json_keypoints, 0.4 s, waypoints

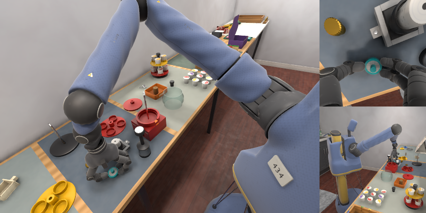R 647 -248 10, -1 0 -100, -96 -29 1, 35, tips 0 -30 158, 15 27 160, -15 28 159. Base. Camera 465 77 579, -9 -77 -63, -98 18 -8
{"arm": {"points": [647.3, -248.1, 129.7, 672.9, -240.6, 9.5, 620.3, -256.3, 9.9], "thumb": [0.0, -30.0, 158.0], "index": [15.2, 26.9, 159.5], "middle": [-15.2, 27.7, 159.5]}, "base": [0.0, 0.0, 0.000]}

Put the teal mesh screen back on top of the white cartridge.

{"arm": {"points": [639.3, -299.0, 201.7, 656.1, -289.6, 81.6, 621.5, -309.9, 81.8], "thumb": [0.0, -25.9, 156.8], "index": [15.2, 23.2, 158.4], "middle": [-15.2, 23.9, 158.3]}}
